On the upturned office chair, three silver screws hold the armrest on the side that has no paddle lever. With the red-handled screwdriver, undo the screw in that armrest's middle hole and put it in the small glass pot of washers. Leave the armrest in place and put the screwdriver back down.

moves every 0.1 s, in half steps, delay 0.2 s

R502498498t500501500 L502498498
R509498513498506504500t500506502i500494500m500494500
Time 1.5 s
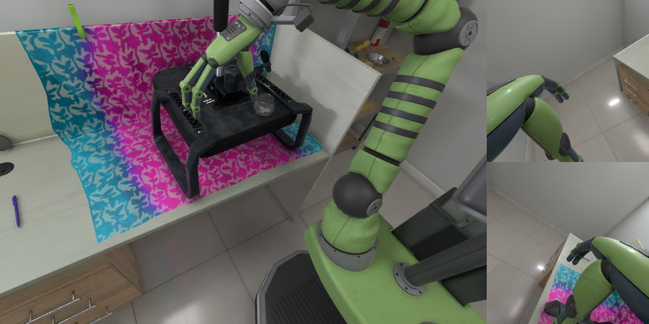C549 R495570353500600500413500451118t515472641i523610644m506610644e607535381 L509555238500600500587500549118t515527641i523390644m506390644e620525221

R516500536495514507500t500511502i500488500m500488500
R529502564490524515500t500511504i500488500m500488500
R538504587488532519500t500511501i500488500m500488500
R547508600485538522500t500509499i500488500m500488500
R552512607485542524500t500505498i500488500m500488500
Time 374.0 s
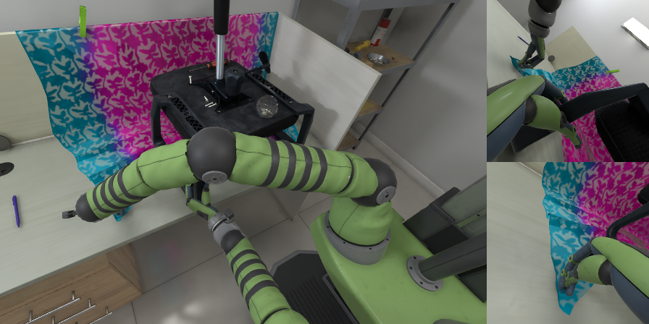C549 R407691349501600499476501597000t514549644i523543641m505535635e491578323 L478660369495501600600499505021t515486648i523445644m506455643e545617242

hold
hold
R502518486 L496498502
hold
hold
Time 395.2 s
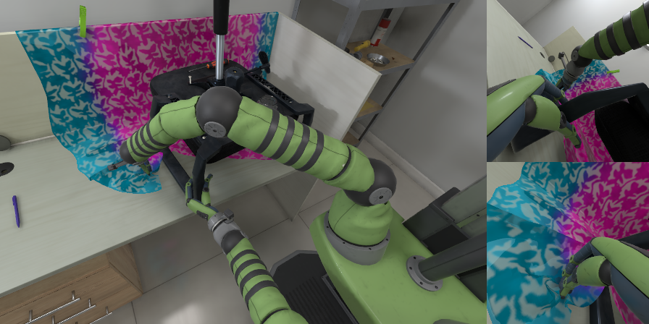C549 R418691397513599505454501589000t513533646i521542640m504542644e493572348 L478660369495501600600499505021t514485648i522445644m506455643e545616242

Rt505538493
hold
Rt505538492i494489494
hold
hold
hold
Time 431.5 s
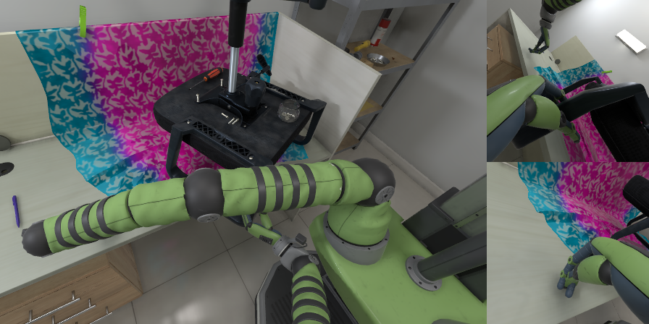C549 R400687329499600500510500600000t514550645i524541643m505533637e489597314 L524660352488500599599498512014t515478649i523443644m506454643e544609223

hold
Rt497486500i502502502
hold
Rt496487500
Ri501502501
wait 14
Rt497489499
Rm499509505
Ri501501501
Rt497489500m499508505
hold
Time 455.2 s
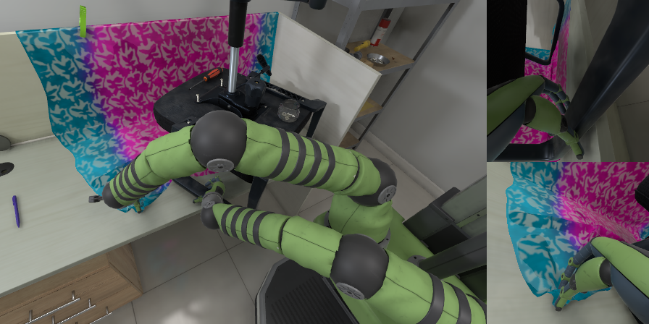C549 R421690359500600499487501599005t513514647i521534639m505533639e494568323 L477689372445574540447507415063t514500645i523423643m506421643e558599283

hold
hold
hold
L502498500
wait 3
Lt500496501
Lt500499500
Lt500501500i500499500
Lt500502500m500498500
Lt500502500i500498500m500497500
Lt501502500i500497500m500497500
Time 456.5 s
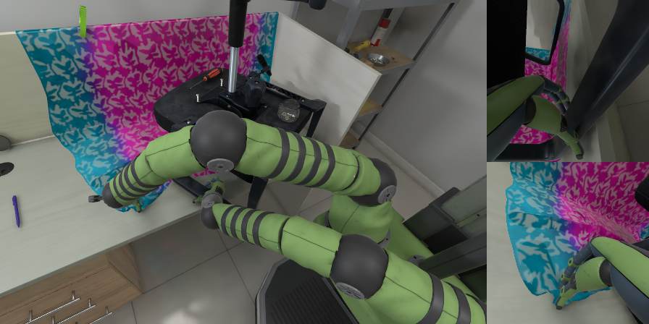C549 R421690360500600499487501599003t513516647i521535640m504534640e494568323 L477689372446574540447507415064t514501645i523422643m506421643e558599283

Lt501503499i500496500m500496500
Lt501503499
hold
L504500496506506503500
L504500496513514506500
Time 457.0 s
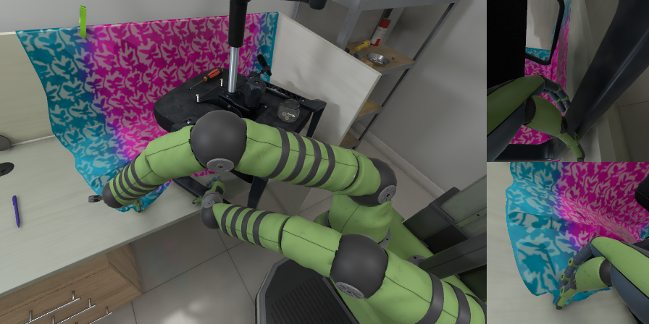C549 R421690360500600499487501599003t513516647i521535640m504534640e494568323 L477689372446574540447507415073t515505644i523418643m506416643e558599283

L505500493521520509500
L503500492525524511500
L501500490527526511500t500499500
L501500492527526511500
L501500492525524511500
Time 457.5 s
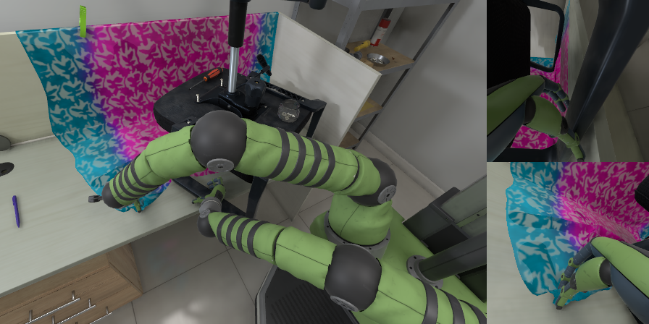C549 R421690360500600499487501599003t513516647i521535640m504534640e494568323 L477689372447567552439513422073t515505644i523418643m506416643e556602279

L501500492523522511500
L503502494517516508500i500499500
L500504496
L502504498i500498500
L502502498502502500500i500498500
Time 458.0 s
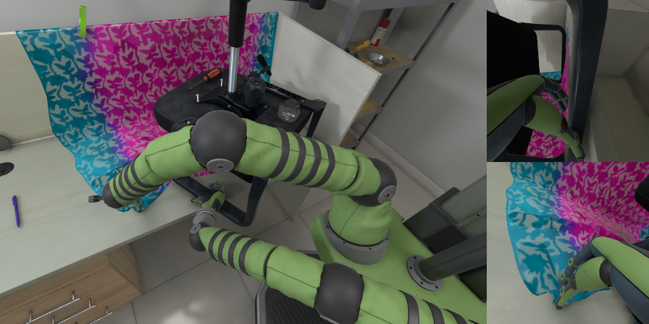C549 R421690360500600499487501599003t513516647i521535640m504534640e494568323 L477689372452554569427519434072t515504644i523417643m506416643e553615274

L502500498
Lt500498500i500502500m500502500
Lt500495501i500505500m500505500
Lt500495501
Lt500501500i500505500m500505500
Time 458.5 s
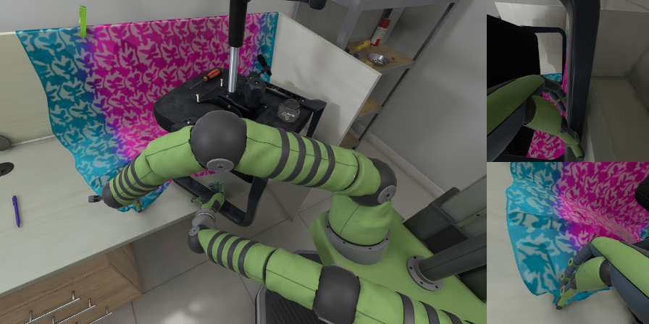C549 R421690360500600499487501599003t513516647i521535640m504534640e494568323 L477690372453554570426520435068t515501645i523418643m506418643e554617274

Li500505500m500505500
Li500505500m500504500
Li500500501m500504500
Li500499500m500504500
Lm500504501
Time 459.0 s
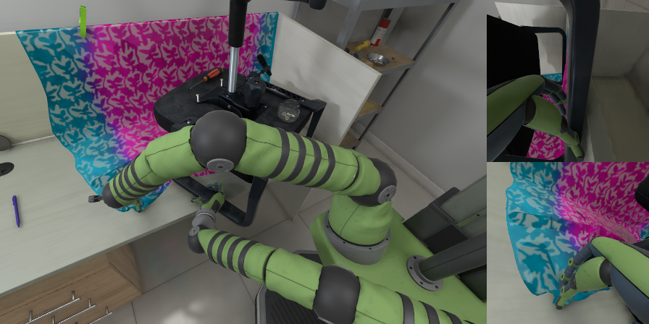C549 R421690360500600499487501599003t513516647i521535640m504534640e494568323 L478690372453554570426520435063t515503645i523424644m506425643e554617274

Lm500504501
Lm501500500
Lt500488503i499508499m500503499
Lt501474504i498516497m500508497
Lt501463503i498523494m499512496
Lm500512496
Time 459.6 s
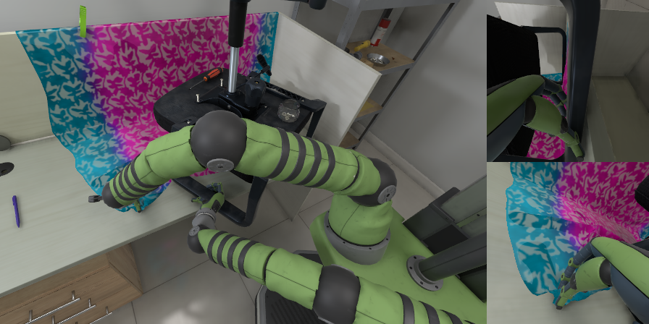C549 R421690360500600499487501599003t513516647i521535640m504534640e494568323 L477690372453554570426520435059t515501645i523424644m506428644e554617274

Lt502467501i498525493m500515495
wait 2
R506506501 L504496500
R506504501 L504492500
R504500498 L502488500
R504498498 L502484500
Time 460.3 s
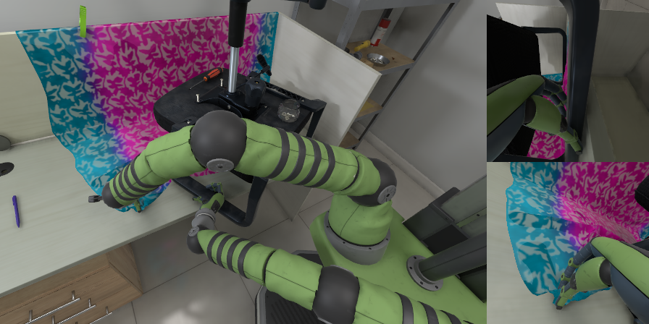C549 R421690360500600499487501599003t513516647i521535640m504534640e494568323 L477690372453553570426520436052t514494647i523425644m506429644e554617274

R504494496 L502480500
R504490496t503532499 L504476500
R503488494i495486491 L504472500
R503486494 L504470500t501470500i497525492m500512496
R500486496 L504474502t502469500i496530491m500505499
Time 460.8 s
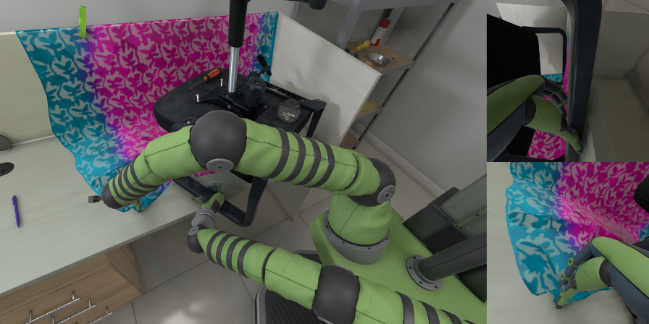C549 R421690359500600499487501599003t513517647i521535641m504534640e495567323 L477689372453554570426520436050t515493648i524425644m506431644e553616274

R500488496 L506484501t502468500m500505500
R500490498 L508494503t503471497i499511498m500509499
Lt502478496i500510499m500512499
L502494498t502478495i499514497m500512499
Lt501508499i502491505m500495504
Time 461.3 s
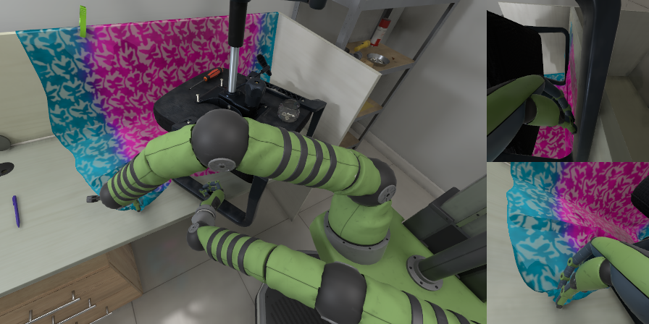C549 R421688359500600500487500599002t513518648i522535641m504535640e495566322 L477685372453554570426520435000t514461647i521451638m506450639e553611274

R502496498 Lt501504499i501495505m500499504
Lt501501499i501497504m500501503
Lt500498499i500503501
Lt500497499i500505500m500504500
R504496500 Lt500504500i500501499m500496499
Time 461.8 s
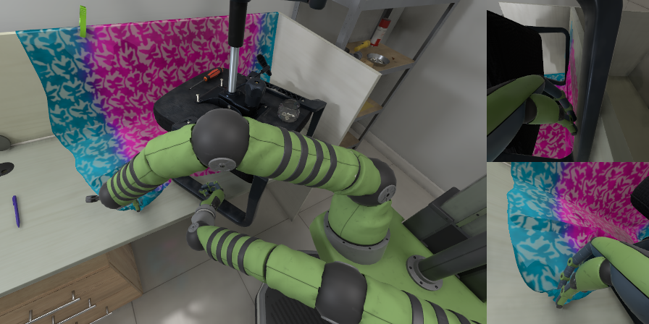C549 R421688359500600500487500599002t513518648i522535641m504535640e495566322 L477684372453554570426520435001t515465646i523447644m506452644e553610274

R511486495504500500500 L501490492502494502500t500510501i500493499m500490500
R519472490510502501500 L502478486506486503500t500516501i501485499m500485500
R528458485514502502500 L500466482507480505500t500518500i500480500m500483500
R534450482516502502500 L501460478509478505500t500518500i500483501m500483500
R536450482518502502500 L501460478509476505500t500515499i500488501m500486500
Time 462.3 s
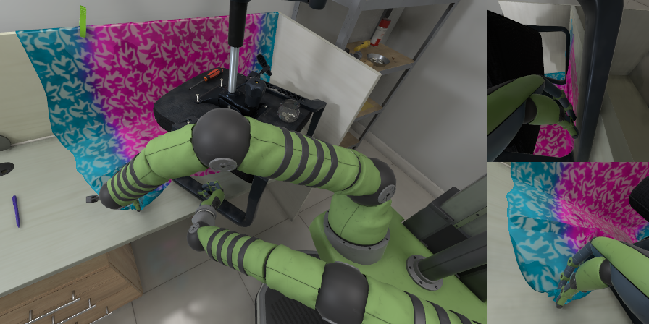C549 R422687358500600501487499599002t513518648i522535641m504535640e496565321 L477683371451553569428520434016t515474646i523442643m506444644e552608273

R536452482518502502500 L499462476509474505500
R539454480518504500500 L497468473509472505500i500498500
R541456479518504500500 L495472473509472507500
R545458477518504500500t503531498 L491476471511472507500
R547462477518504502500 L489480473511472507500
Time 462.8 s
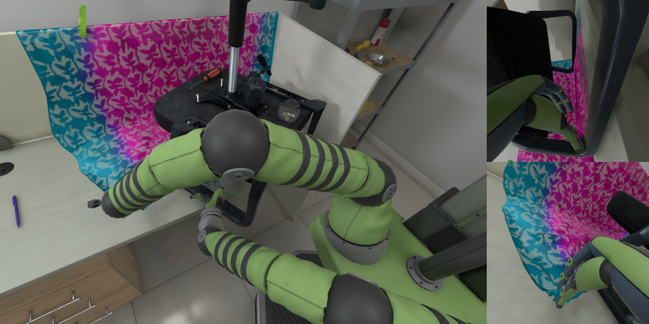C549 R428677355498599513489487599002t513518648i522535641m504535641e502558310 L475676366437546562440522423055t515494646i523424644m506424644e549594262

R549464476518506502500 L487480472513472508500
R547464477518506500500 L487482472513472508500
R547464475518506500500 L487482472513472508500
R547464477518506500500 L487482472513472508500
R549466476518506500500 L487482472513470508500
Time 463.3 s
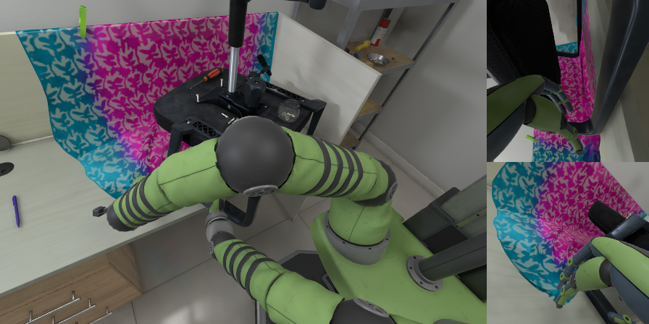C549 R437670352498597525493475597003t513518647i522536641m504535641e508553301 L472672361424538553454526415055t515494646i523424644m506424644e547593253

R547466475518504500500 L487480474513470508500
R547466475516504500500e528486467 L487482474513470506500
R547466475516504500500 L487482474513472506500
R545468479516506502500 L489484477511474505500
R539470480514504502500 L490486479509478505500
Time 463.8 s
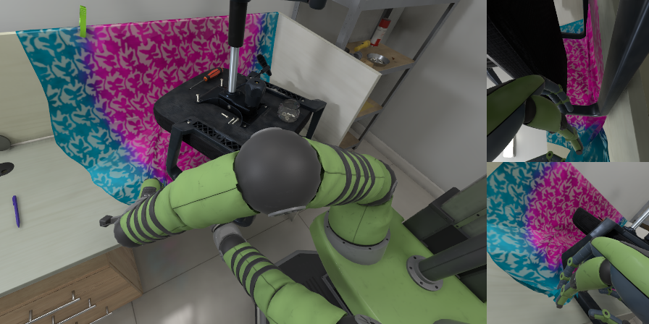C549 R446664348498594535496465593003t513518647i522536641m504535641e514550293 L469668355414531540469532410055t515494646i523424644m506424644e546593250

R528478485510504501500 L494490485507484505500
R517486492
L498496496502496502500
hold
hold
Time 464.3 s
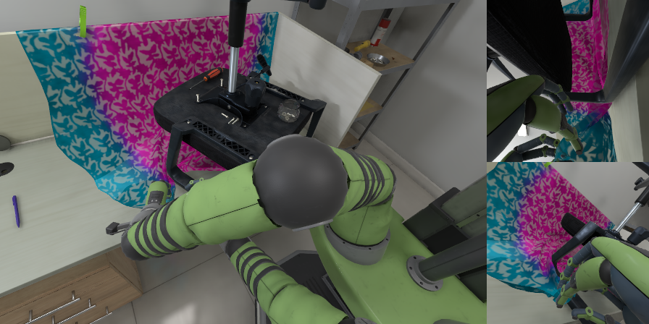C549 R451660346498591542498458591002t513518647i522536641m504535641e518549290 L466666352409526532479536409055t515494646i523424644m506424644e546593250

hold
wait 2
L504496498
hold
Re502504504 Le499506494
R502496498e505506507 L502496500e501508492
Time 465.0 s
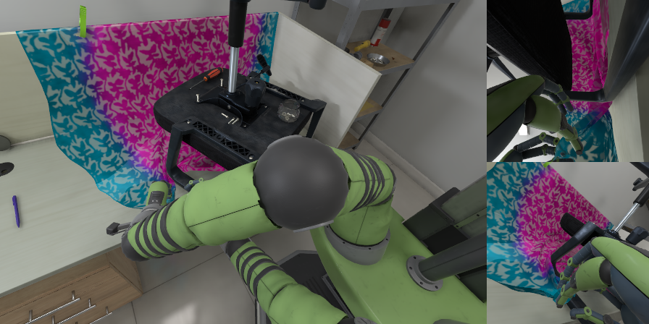C549 R451660346499591542498458591002t513518647i522536641m504535641e518549290 L466666351409526531479536409055t515494646i523424644m506424644e546593250

Re509510509 Le501510492
R502494498e513512512 Le503510492
Re517516512 Le503510492
Re518518514 Le505512491
Re520522514 L502494498e507512491
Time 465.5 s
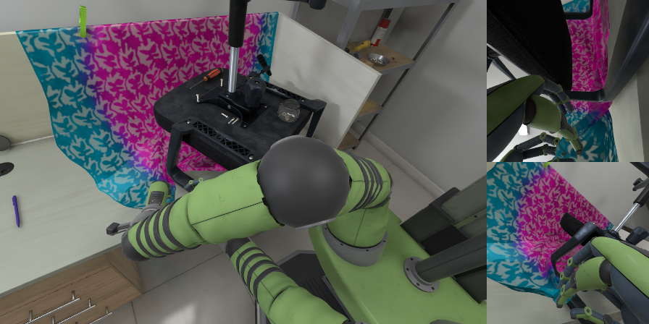C549 R451659346499591542498458591002t513518647i522536641m504535641e520550291 L466666351409526531479536409055t515494646i523424644m506424644e546595248

Re522524517 Le507514491
Re522526519 Le509516491
Re524528519 Le509518491
Re524528519 Le509518489
Re522530519 L504498500e509520491
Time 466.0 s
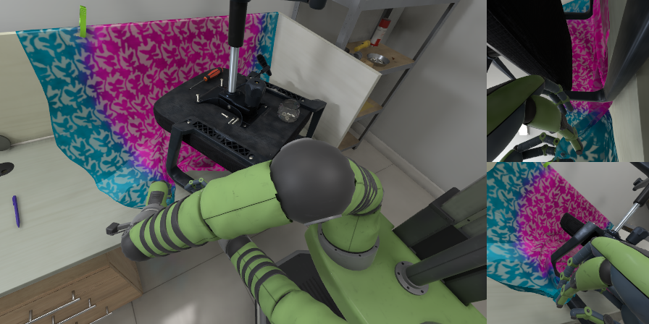C549 R451659346499591542498458591002t513518647i522536641m504535641e524554295 L466666351409526531479536409055t515494646i523424644m506424644e548597247

Re520528516 Le509518491
Re518528516 Le509518493
R504498500e514524514 Le509516493
Re513522512 L502500498e507514495
Le506510497
